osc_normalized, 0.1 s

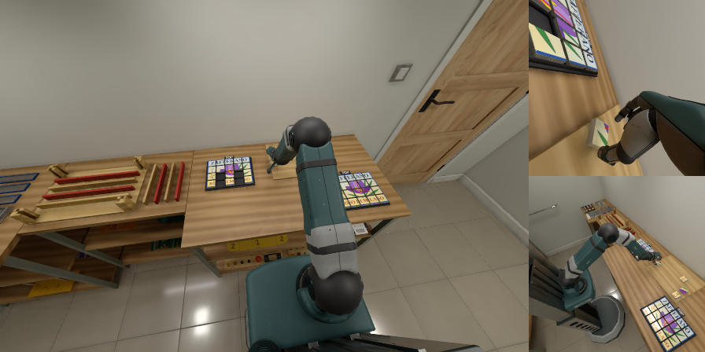R 727 1 50, 29 -29 -91, 90 39 17, 34, tips 16 13 124, 15 80 125, 6 43 74. Base. Head -8 51. Camera 15 162 796, 62 -9 -78, -14 -99 0

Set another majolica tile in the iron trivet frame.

[-0.002, -0.002, -0.018, -0.134, -0.003, 0.113, 0.29, 0.000, 0.000, 0.000, 0.000, 0.000, 0.000, 0.000, 0.000, 0.000, 0.000, 0.000, 0.000, 0.000, 0.000]
